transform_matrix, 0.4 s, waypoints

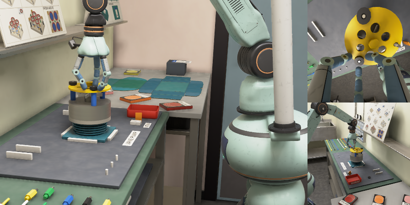R 479 190 190, 1 1 -100, -81 -58 -1, 38, tips 0 -27 147, 23 13 146, -23 14 147. Base. Camera 67 1431 465, 17 -95 -24, -98 -18 3
matrix: 0.582 -0.813 0.011 0.479 -0.813 -0.582 0.006 0.190 0.001 -0.013 -1.000 0.190; gripper: 0.038; thumb: 0.000 -0.027 0.147; index: 0.023 0.013 0.146; middle: -0.023 0.014 0.147
base: 0.000 0.000 0.000

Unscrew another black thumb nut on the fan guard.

matrix: 0.591 -0.807 0.007 0.479 -0.807 -0.591 0.005 0.190 0.000 -0.009 -1.000 0.190; gripper: 0.026; thumb: 0.000 -0.020 0.147; index: 0.018 0.010 0.147; middle: -0.017 0.010 0.147
